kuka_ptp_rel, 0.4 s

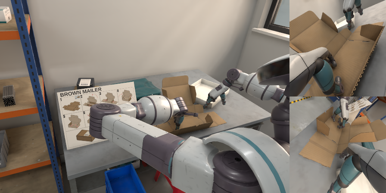R joints 88 56 -57 80 92 -73 -66, 797 -413 49, 14 -20 -97, 21 96 -17, 85, tips 22 -14 152, 22 129 153, 9 55 93. L joints 109 30 -100 105 45 -55 61, 718 -73 2, 1 -1 -100, -86 51 -2, 24, tips 24 -27 133, 25 -89 135, 9 -54 92. Torso joints 419. Base. Camera -126 542 800, 79 -35 -51, -38 -92 6

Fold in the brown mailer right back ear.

R: PTP_REL {A1 0.19, A2 -0.60, A3 -1.12, A4 2.96, A5 -1.66, A6 1.82, A7 3.98}
R: GRIP(85.2)
L: PTP_REL {A1 0.05, A2 -0.06, A3 0.02, A4 0.11, A5 -0.06, A6 -0.17, A7 0.10}
L: GRIP(27.9)
L: SET_thumb({thumb_x 0.0, thumb_y -0.1, thumb_z 1.1})
